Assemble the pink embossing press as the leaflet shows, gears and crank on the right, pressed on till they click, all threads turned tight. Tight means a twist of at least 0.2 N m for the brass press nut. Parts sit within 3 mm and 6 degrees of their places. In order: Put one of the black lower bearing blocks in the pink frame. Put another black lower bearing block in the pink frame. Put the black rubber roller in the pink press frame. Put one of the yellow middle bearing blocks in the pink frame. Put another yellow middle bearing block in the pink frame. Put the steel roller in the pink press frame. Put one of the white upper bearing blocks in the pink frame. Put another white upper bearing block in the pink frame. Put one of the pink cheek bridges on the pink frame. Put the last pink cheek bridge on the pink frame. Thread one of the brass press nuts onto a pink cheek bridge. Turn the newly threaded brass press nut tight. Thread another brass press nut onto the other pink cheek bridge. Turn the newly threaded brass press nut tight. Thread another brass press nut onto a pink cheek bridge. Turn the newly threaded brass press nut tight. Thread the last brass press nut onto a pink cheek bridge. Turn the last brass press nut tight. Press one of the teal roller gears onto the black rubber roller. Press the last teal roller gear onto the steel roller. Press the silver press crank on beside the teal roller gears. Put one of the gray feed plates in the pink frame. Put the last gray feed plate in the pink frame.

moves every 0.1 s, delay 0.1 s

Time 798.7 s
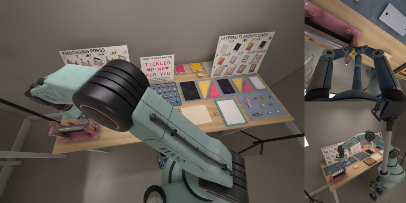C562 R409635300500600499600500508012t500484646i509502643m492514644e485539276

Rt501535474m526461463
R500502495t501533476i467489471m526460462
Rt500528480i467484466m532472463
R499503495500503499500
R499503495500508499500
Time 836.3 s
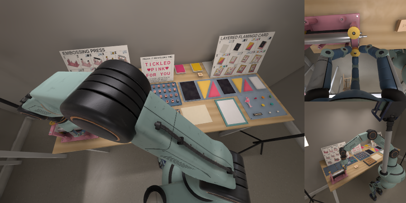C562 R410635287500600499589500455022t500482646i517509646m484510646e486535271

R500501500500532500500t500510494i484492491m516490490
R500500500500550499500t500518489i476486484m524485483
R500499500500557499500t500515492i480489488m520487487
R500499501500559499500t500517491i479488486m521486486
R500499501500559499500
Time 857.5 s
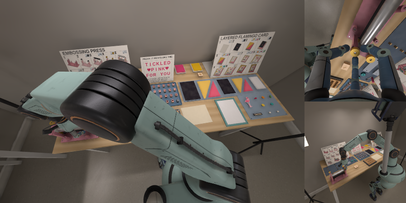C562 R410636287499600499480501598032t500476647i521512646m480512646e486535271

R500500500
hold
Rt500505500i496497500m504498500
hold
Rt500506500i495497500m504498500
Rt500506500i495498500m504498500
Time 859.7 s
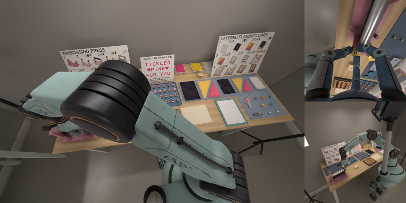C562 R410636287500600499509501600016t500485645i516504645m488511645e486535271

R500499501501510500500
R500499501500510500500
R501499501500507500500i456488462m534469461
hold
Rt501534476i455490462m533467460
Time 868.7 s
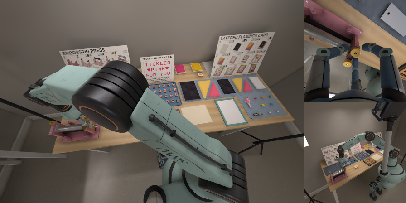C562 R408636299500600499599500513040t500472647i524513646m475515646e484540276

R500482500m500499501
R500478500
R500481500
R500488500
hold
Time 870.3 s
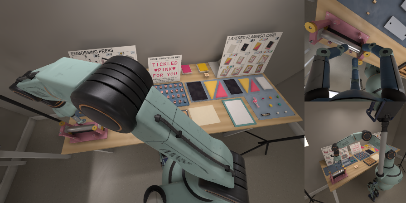C562 R408626299500600500599500513040t500472647i524513646m475514647e486536275

B507535500
B507535500
B507535500
B506532500
B506529500
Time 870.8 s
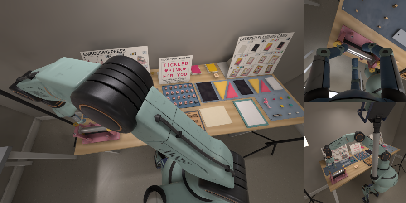C562 R409626299500600499599500513040t500472647i524513646m475514647e487536275

B505525500
B504521500
B503516500
B502510500
hold
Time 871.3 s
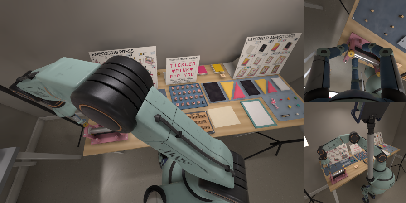C562 R409626299500600499599500513040t500472647i524513646m475514647e487536275

hold
hold
hold
hold
hold
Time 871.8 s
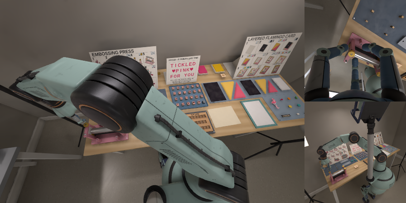C562 R408626299500600499599500513040t500472647i524513646m475514647e487536275

hold
R509498506500499500500t500505500i496498500m505498500
R519497513500497500500
R531495522500495501500t500505500i496498500m505497500
R540493528501494501500t500504500i496498500m504497500
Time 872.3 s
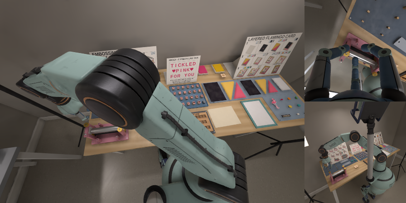C562 R416625305499600500599501517031t500477647i521512646m480512647e492532277

R544492530501493501500t500502499i498499499m503498498
R545492531501493500500t500509496i489494495m512493494
R545493531501493500500t500504499i496498499m505497498
R544493531501493500500t500509497i489494495m512494495
R544493531500493500500t500513494i484491491m516491491
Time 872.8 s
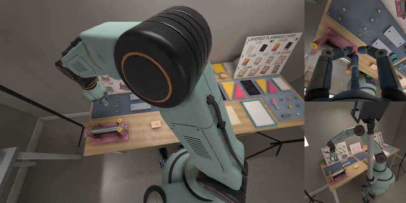C562 R440621322498600501595502530013t500485644i513507644m489506643e508521282

R544492531500493500500t500495502i504503503m494504503
R545493531501493500500
R545493531501494500500
R543493530501494500500i505503502
R543493530501493500500
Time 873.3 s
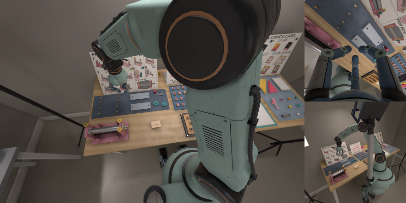C562 R464617339496600502591503542023t500480646i516510646m484510646e522516285

R544493531501493500500
R545493531501493500500
R544493531502493500500
R543493531502493500500
R544493531501494500500
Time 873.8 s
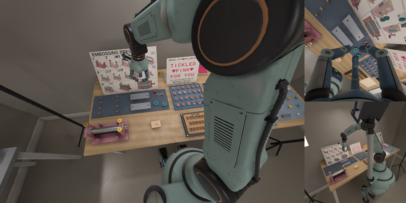C562 R488614356495600504584503554024t500480646i517510647m483510646e532514288

R544493531501494500500
R544494531501493500500
R544494531501493500500
R543493530502493500500
R541493531502494500500
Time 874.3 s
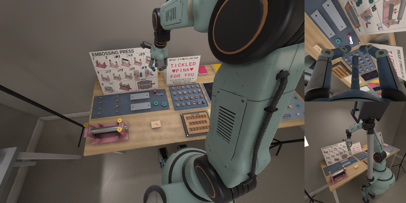C562 R511610373493600505577502564024t500480646i517510647m483510646e540516294

R535495532501494500500
R528497533501494500500
R519498533501495500500
R512499534502495500500
R506500536502495500500
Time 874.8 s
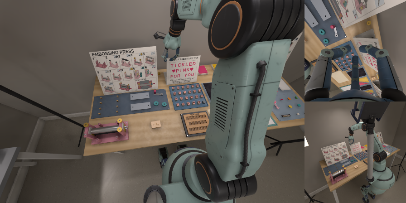C562 R525608391492600505569502572024t500480646i517510647m483510646e544525305

R501501537501496500500
R496502536501496500500
R494503536501496500500
R494503529501497500500
R495502522501498500500
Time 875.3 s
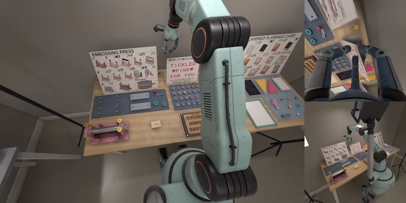C562 R523608410491599506564501577024t500480646i517510647m483510646e542544321

R497500513
R498501507501499500500
R499500503
hold
hold
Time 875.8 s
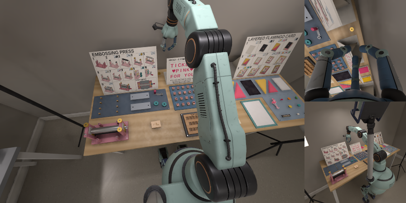C562 R522609414491599506563500578024t500480646i517510647m483510646e541550324

hold
R499505501499499501500
R498511502498498501500
R496517503497497501500
R494520504496496502500
R495522503496496501500
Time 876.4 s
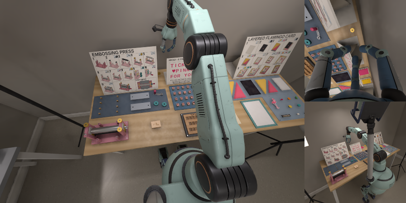C562 R521614415490599503560504580024t500480646i517510647m483510646e541559329

R496523502
R496523500499500500500
R496522500499500500500
R495521501499500499500
R495521501499500499500
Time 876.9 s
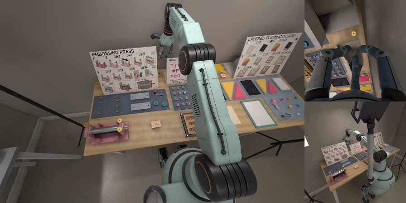C562 R518626415489599499558507581024t500480646i517510647m483510646e539567331

R495519500
R496516499499500500500
R496513499
R497510500
R498505500
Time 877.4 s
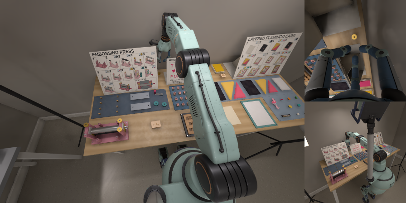C562 R516635415490599497558508581024t500480646i517510647m483510646e538571332

R499502500
hold
hold
R499503500500500499500
R498506499499500499500
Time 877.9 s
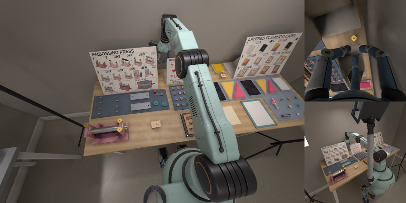C562 R515636415491600497558508581024t500480646i517510647m483510646e538571332

R497509499
R497512499
R496514499500501499500
R496514499
R496515499499502499500
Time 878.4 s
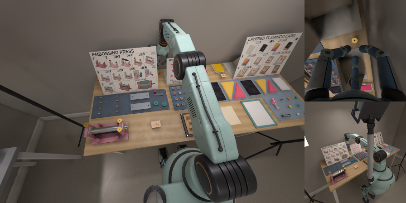C562 R514643415492600496559508581024t500480646i517510647m483510646e536574332

R497515499499502499500
R498515500499502499500
R498514500499503499500
R498515499499503499500
R499514499500503500500
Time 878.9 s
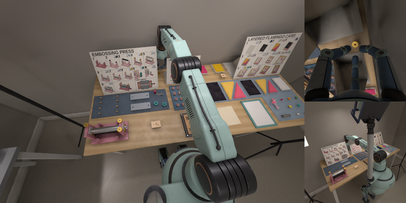C562 R512651414494600494563508578024t500480646i517510647m483510646e535581333

R500513499500502500500
R502511499500501500500
R502510499500501500500
R502507500
R502506500500501500500
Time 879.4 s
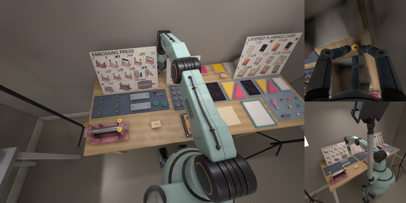C562 R513657414493600494565509576024t500480646i517510647m483510646e535581334

R501505500
R500503500
hold
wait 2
Rt500493500i506503500m494504500
R501502500
